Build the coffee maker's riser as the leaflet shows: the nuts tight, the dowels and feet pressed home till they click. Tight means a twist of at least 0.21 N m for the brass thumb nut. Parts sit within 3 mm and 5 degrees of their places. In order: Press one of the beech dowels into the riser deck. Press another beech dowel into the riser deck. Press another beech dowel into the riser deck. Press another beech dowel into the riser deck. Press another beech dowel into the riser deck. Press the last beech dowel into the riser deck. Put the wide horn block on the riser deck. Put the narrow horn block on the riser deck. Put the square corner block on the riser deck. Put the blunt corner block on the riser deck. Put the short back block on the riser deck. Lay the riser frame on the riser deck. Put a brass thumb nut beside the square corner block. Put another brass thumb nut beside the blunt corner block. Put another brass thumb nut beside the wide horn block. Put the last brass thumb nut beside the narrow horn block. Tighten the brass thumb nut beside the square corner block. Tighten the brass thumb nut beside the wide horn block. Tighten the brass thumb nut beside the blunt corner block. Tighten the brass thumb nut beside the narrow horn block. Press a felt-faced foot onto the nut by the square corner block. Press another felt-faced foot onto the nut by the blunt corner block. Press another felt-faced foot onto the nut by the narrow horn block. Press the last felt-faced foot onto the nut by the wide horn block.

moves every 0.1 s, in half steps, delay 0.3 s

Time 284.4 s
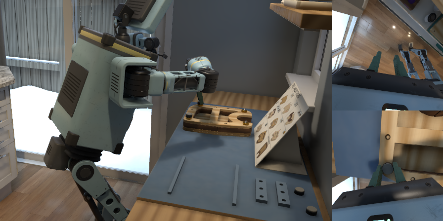C519 R558638689526597502508500400031e550587612 L485623738500600500515500401036e412575760

hold
R502494499499500498519
R502496499
hold
R498500501
R500486500
R502470492501496502500
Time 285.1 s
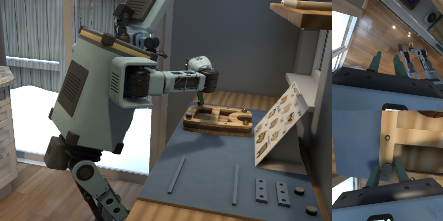C519 R558638689526596502508500400049e550587612 L485622737500600500515500401036e412574760

R507464460501486504500
R514470423497474507503
R522482392497464509500
R524494376498456511500
R524502369496454512500
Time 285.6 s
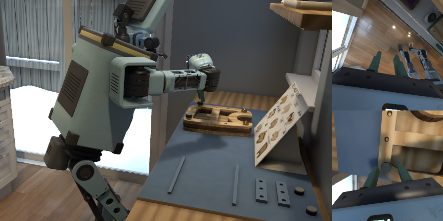C519 R559632686525597503513500401050e553585608 L485623738500600500515500401036e412574760

R524504369495454511500
R524504369492456510500
R524502369492456510500
R525502371492454510500
R526504370492454510500e476492381
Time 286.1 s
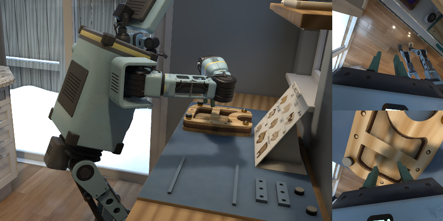C519 R565630653514599508549500413053e563586573 L485623737500600500515500401036e412574760

R525502368491456508500
R526500370490456507500
R526504370490454507500
R528500369489454505500
R526500370489456502500
